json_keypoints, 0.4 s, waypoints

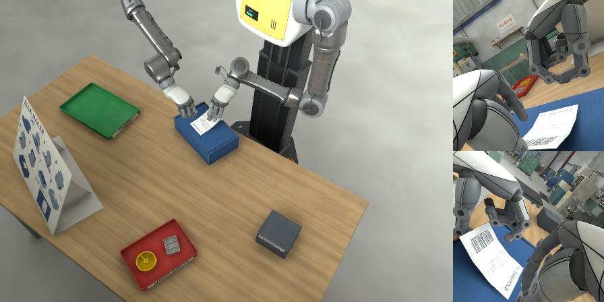R 478 -55 923, 0 23 -97, 5 97 23, 0, tips 20 48 119, 22 58 121, 7 48 72, -11 45 63. L 408 8 905, 45 2 -89, -85 -29 -43, 21, tips 15 -25 122, 17 -77 123, 7 -48 80, -11 -43 71. Base. Camera 1148 687 2052, -46 -37 -81, -66 75 4
{"right": {"points": [477.8, -83.4, 1039.9, 477.6, -65.2, 920.9, 478.5, -45.8, 925.5], "thumb": [19.5, 48.2, 119.4], "index": [22.1, 58.3, 120.6], "middle": [7.1, 47.8, 71.6], "ring": [-10.9, 45.0, 63.4]}, "left": {"points": [354.3, 5.0, 1011.9, 390.4, 1.7, 895.7, 425.5, 13.7, 913.5], "thumb": [15.5, -24.8, 122.0], "index": [17.0, -76.9, 123.5], "middle": [6.9, -47.6, 79.6], "ring": [-10.6, -43.4, 71.2]}, "base": [0.0, 0.0, 0.000]}

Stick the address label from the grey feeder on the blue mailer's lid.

{"right": {"points": [463.2, -113.4, 1041.4, 464.2, -108.0, 921.1, 469.9, -89.0, 923.7], "thumb": [20.5, 54.2, 116.2], "index": [21.8, 52.0, 117.2], "middle": [7.2, 47.9, 66.9], "ring": [-10.9, 46.9, 59.3]}, "left": {"points": [366.3, 2.7, 1006.8, 402.5, -0.7, 890.5, 437.5, 11.4, 908.4], "thumb": [15.6, -24.6, 122.0], "index": [16.8, -76.9, 123.4], "middle": [6.9, -47.6, 79.7], "ring": [-10.7, -43.2, 70.5]}, "base": [0.1, -0.3, 0.000]}
